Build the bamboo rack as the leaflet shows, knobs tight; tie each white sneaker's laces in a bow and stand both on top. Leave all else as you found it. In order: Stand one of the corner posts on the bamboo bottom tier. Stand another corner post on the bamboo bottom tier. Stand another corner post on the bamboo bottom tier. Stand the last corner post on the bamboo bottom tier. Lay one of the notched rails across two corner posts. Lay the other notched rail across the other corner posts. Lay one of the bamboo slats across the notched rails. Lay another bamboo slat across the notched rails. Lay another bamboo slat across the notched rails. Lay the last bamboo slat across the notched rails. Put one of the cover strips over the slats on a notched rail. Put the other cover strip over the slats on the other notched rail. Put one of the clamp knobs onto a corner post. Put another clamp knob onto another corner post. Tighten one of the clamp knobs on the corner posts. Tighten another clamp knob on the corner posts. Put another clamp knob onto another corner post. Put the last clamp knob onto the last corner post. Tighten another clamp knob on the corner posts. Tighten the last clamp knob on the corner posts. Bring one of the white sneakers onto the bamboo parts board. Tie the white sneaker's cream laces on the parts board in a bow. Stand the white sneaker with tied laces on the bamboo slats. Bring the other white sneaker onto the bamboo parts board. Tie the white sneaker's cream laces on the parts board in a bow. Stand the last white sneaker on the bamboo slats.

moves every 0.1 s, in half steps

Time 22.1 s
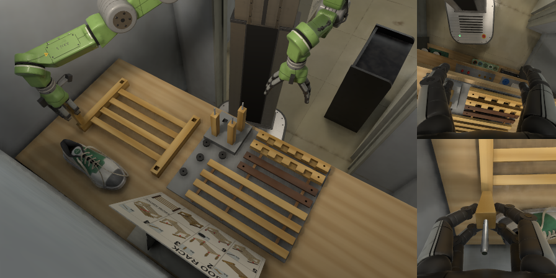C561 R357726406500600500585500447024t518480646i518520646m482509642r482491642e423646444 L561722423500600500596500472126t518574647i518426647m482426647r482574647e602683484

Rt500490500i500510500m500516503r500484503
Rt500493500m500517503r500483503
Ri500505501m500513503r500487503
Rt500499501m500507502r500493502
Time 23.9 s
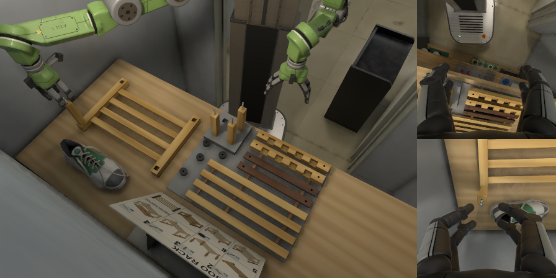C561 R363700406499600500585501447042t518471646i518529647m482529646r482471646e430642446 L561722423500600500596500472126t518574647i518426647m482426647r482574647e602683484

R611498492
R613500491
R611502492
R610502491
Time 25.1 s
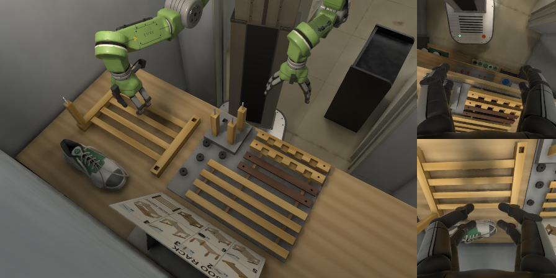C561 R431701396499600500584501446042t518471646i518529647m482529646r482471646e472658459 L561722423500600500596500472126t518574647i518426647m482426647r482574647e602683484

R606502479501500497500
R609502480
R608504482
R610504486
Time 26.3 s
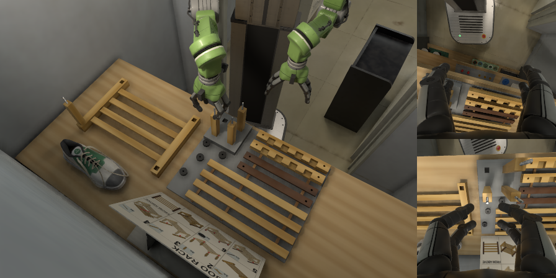C561 R492702392499600500584501446042t518471646i518529647m482529646r482471646e488663465 L561722423500600500596500472126t518574647i518426647m482426647r482574647e602683484

hold
hold
hold
hold
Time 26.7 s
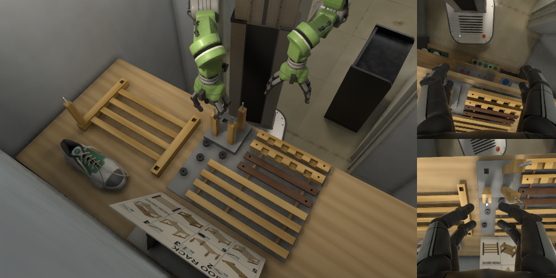C561 R492702392500600500584500446042t518471646i518529647m482529646r482471646e488663465 L561722423500600500596500472126t518574647i518426647m482426647r482574647e602683484

hold
hold
hold
R498518501500502500500
R499538498499502498500
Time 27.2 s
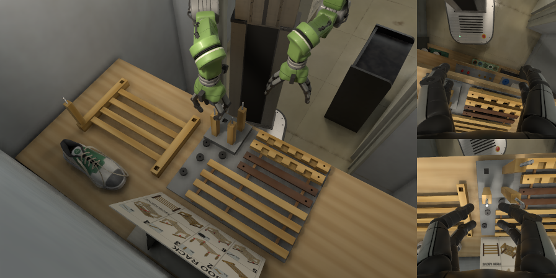C561 R492705392500600500584500445042t518471646i518529647m482529646r482471646e487664465 L561722423500600500596500472126t518574647i518426647m482426647r482574647e602683484

R499554498
R500562500
R499566503
R501564502
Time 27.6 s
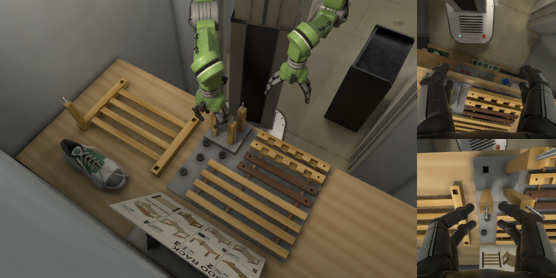C561 R491718392500600500584500445042t518471646i518529647m482529646r482471646e487672466 L561722423500600500596500472126t518574647i518426647m482426647r482574647e602683484

R501556502
R499546503
R498524501
hold
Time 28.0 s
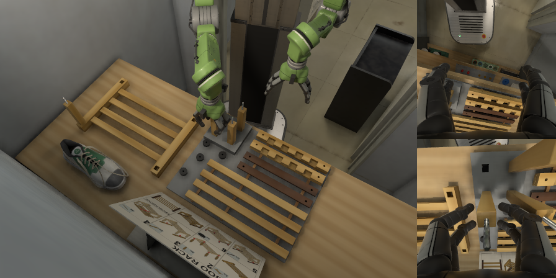C561 R491726392500600500584500445042t518471646i518529647m482529646r482471646e487676467 L561722423500600500596500472126t518574647i518426647m482426647r482574647e602683484

R501500502
hold
Rt500502500i500496499m500497500r500503500
Rt500508500i500491499m500492500r500508500
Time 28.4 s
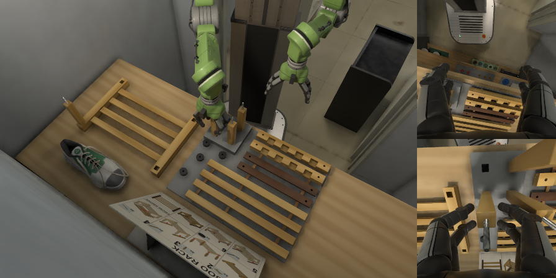C561 R492726392501600500584500445039t518472646i518527647m482527646r482473646e487676468 L561722423500600500596500472126t518574647i518426647m482426647r482574647e602683484

Rt500511500i500487500m500488500r500512500
Rt500511500m500490500r500510500
Rt500504499i500494498m500493498r500507498
Rt500509496i500485494m500486494r500514494
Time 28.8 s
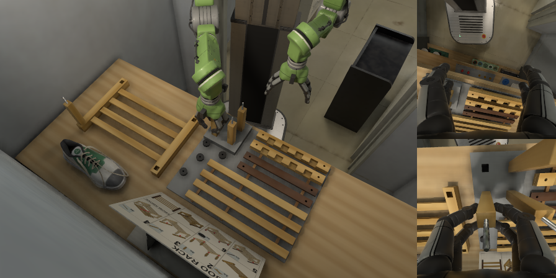C561 R492726392501600500584500445021t518481646i518518646m482516645r482484645e487676468 L561722423500600500596500472126t518574647i518426647m482426647r482574647e602683484

Rt500515493i500477489m500479490r500521490
Rt500516494i500477490m500481492r500519492
R500494500t500517494i500477490
R500476500
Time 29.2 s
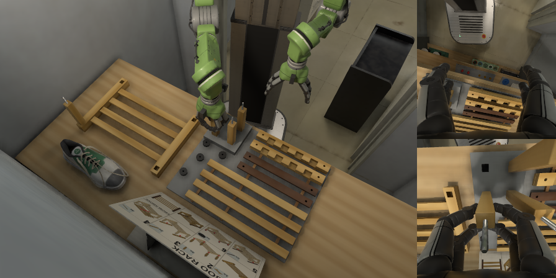C561 R492725392500600500584500445018t518483646i518517646m482506642r482494642e487676468 L561722423500600500596500472126t518574647i518426647m482426647r482574647e602683484

R498458501
R491446500
R479446498t500515494i500477491m500490496r500510496
R448462504t500514494i500478491m500491496r500509496
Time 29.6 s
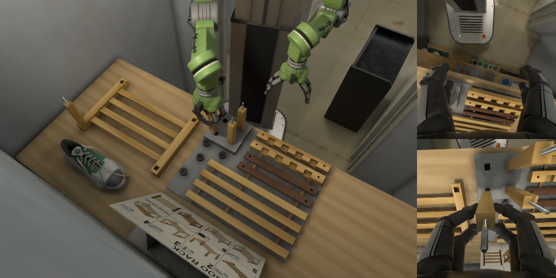C561 R489716391501600499584499445018t518483646i518517646m482506642r482494642e487672466 L561722423500600500596500472126t518574647i518426647m482426647r482574647e602683484

R419482513i500479491m500492496r500508496
R403494525t500513495i500481492m500493497r500507497e487484518 Le500502500
R400498534t500512495i500481493r500506497
R401498540i500482493m500494497
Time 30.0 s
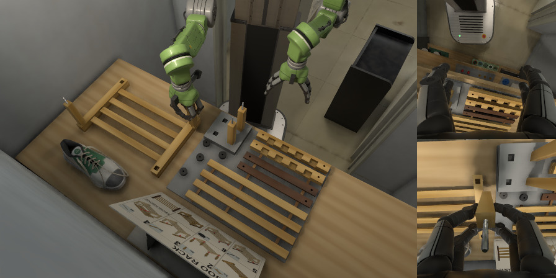C561 R468713397501600500584499445018t518483646i518517646m482506642r482494642e484669470 L561722423499600500596500472126t518574647i518426647m482426647r482574647e602684484

R404498541i500483493
R406500544t500511496m500495498r500505498
R407498546
R407500550
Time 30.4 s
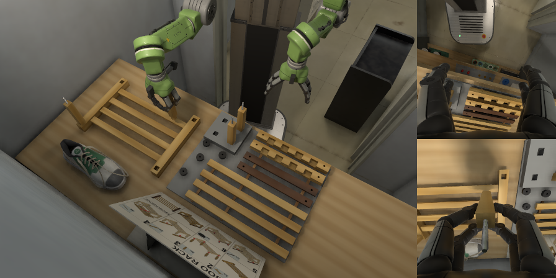C561 R449713407501600499584498445019t518483646i518517646m482506643r482494643e483668473 L561722423500600500596500472126t518574647i518426647m482426647r482574647e602684484

R409500554i500483494
R411500559
R415500562t500510496i500484494m500496498r500504498
R416500564i500485494
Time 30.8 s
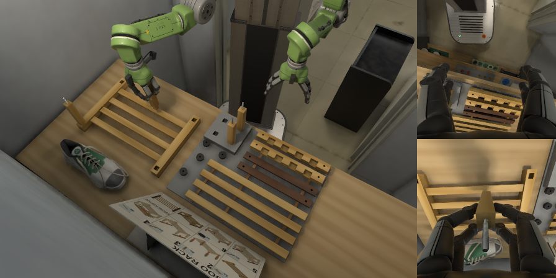C561 R430713419501600499584498445019t518482646i518517646m482506643r482494643e481667475 L561722423500600500596500472126t518574647i518426647m482426647r482574647e602684484

R418498567e488486504 Le500502500
R421498570
R425500573
R425498573
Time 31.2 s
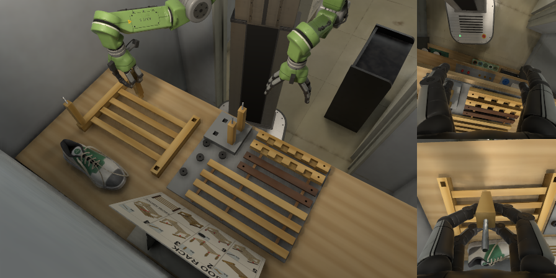C561 R414713434501600499584498445019t518482646i518517646m482506643r482494643e478665475 L561722423500600500596500472126t518574647i518426647m482426647r482574647e602684484

R426500574
R425502573502498504500
R430508570
R449510562501500502500
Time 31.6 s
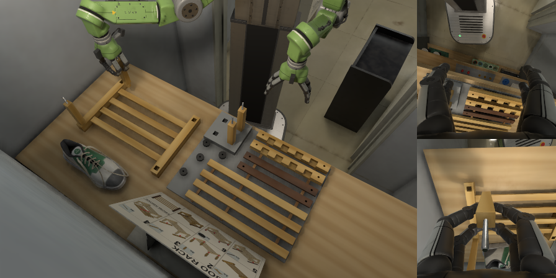C561 R399714449501600499584499446019t518482646i518517646m482506643r482494643e471664475 L561722423500600500596500472126t518574647i518426647m482426647r482574647e602684484

R470510551
R489506531
hold
hold
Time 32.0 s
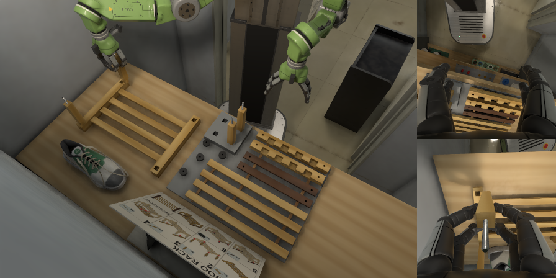C561 R397716455500600499584499446019t518482646i518517646m482506643r482494643e470664476 L561722423500600500596500472126t518574647i518426647m482426647r482574647e602684484

hold
hold
hold
R484506508
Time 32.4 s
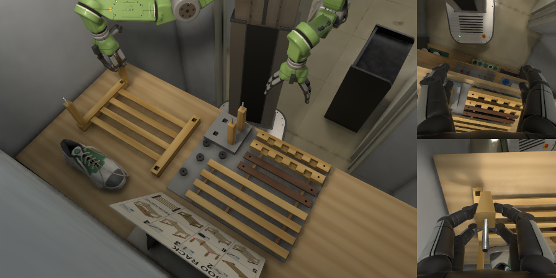C561 R397716455500600500584500446019t518482646i518517646m482506643r482494643e470664476 L561722423500600500596500472126t518574647i518426647m482426647r482574647e602684484

R468512517
R466516517
R476516515
R488514508501498502500
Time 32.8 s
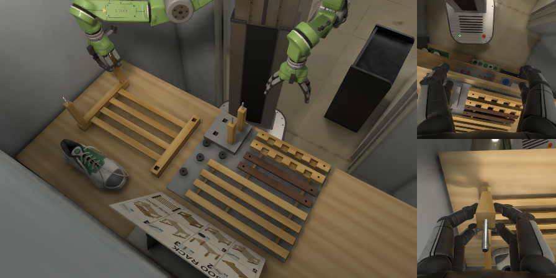C561 R390719458501600500584499446019t518482646i518517646m482506643r482494643e465665476 L561722423500600500596500472126t518574647i518426647m482426647r482574647e602684484

R497512504
hold
hold
hold
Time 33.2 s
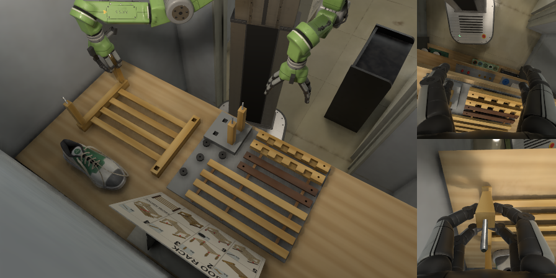C561 R390721458500600500585500447019t518482646i518517646m482506643r482494643e464666476 L561722423500600500596500472126t518574647i518426647m482426647r482574647e602684484

hold
R502508499
R502516499
R501520502
R501518502
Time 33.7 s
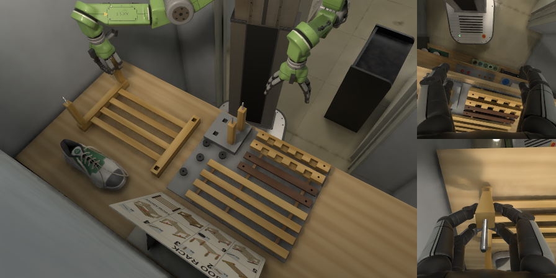C561 R390724458500600500585500447019t518482646i518517646m482506643r482494643e465667476 L561722423500600500596500472126t518574647i518426647m482426647r482574647e602684484

R503512501
hold
hold
Rt500511495i500484494m500495498r500505498
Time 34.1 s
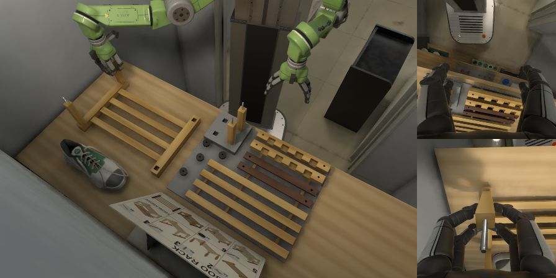C561 R390725458500600500585500447019t518482646i518517646m482506643r482494643e465668476 L561722423500600500596500472126t518574647i518426647m482426647r482574647e602684484

Rt500509497i500488496m500496499r500504499
Rt500503499i500496499m500499499r500501499
Rt500499500i500501500m500501500r500499500
Rt500499500i500501500m500501500r500499500
Rt500498500i500501500m500502500r500498500
Rt500497500i500502500m500503500r500497500
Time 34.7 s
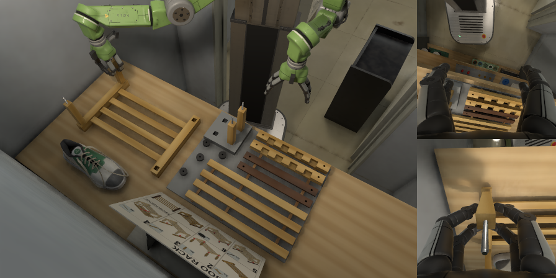C561 R390725458500600500585500447023t518480646i518520646m482508643r482492643e465668476 L561722423500600500596500472126t518574647i518426647m482426647r482574647e602684484

Rt500494500i500505500m500509501r500491501
Rt500490500i500510500m500517503r500484503
Rt500493500m500516503r500484503
Ri500505500m500512502r500488502
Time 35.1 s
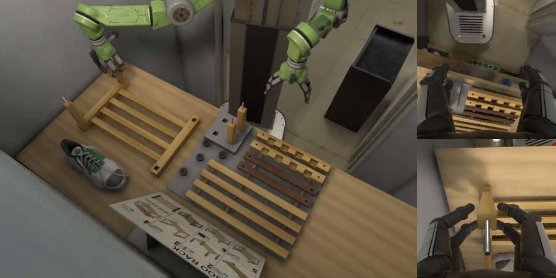C561 R390725458500600500585500447041t518471646i518528647m482524646r482477646e465668476 L561722423500600500596500472126t518574647i518426647m482426647r482574647e602684484

Rr500493501
Rm500504501
hold
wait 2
R502490499
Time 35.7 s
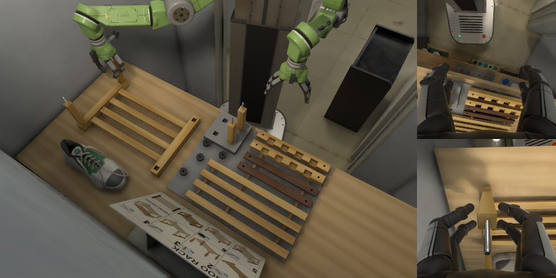C561 R390725458500600500585500447042t518471646i518529647m482529647r482472646e465668476 L561722423500600500596500472126t518574647i518426647m482426647r482574647e602684484

R502482499
R501470502
R501458502
R500442500
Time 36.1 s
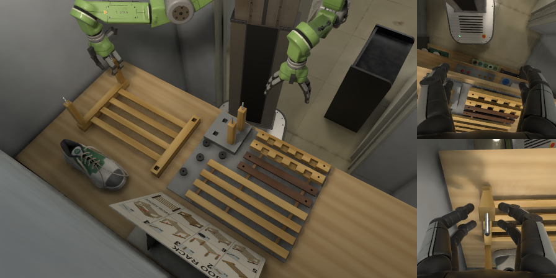C561 R390720458500600500584500447042t518471646i518529647m482529647r482472646e465666476 L561722423500600500596500472126t518574647i518426647m482426647r482574647e602684484

R501426497e495460498 Le500502500
R504412491e490458494
R507410478e486470489
R511440443e483490480
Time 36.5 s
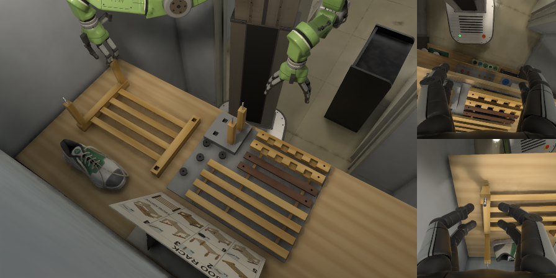C561 R390702456499600500584501446042t518471646i518529647m482529647r482472646e463659475 L561722423500600500596500472126t518574647i518426647m482426647r482574647e602684484

R519478411e490502472
R542500402e507506474
R560502406
R570500414
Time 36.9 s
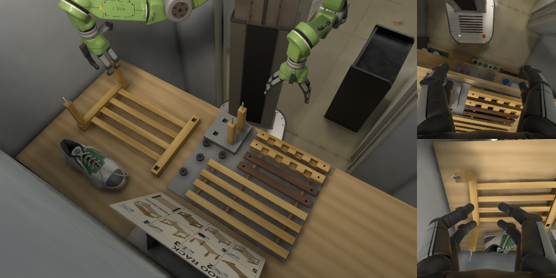C561 R397700437500600501585501447042t518471646i518529647m482529647r482472646e464659470 L561722423500600500596500472126t518574647i518426647m482426647r482574647e602684483

R572500418
R576500420e524502485
R577502422
R580502425
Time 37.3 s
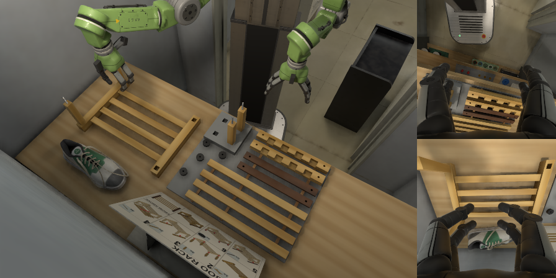C561 R413700419499600501585501447042t518471646i518529647m482529647r482472646e469661466 L561722423500600500596500472126t518574647i518426647m482426647r482574647e602684484

R582502428
R586502431
R589500436
R591500442499502498500e521500489
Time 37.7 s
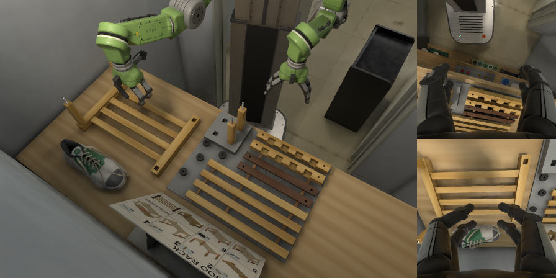C561 R430701404499600501584501446042t518471646i518529647m482529647r482472646e474662463 L561722423500600500596500472126t518574647i518426647m482426647r482574647e602684484

R594500447e521498489
R599502451e521502489
R600502455e521504489
R601500459e521502489
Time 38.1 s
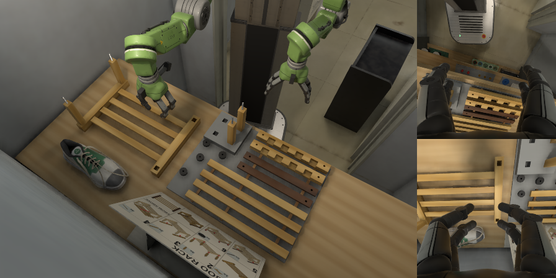C561 R451701393499600501584501446042t518471646i518529647m482529647r482472646e478662460 L561722423500600500596500472126t518574647i518426647m482426647r482574647e602684484

R602500463e522496491
R605500468e524498490
R606500474e524502490
R608500482e524498494
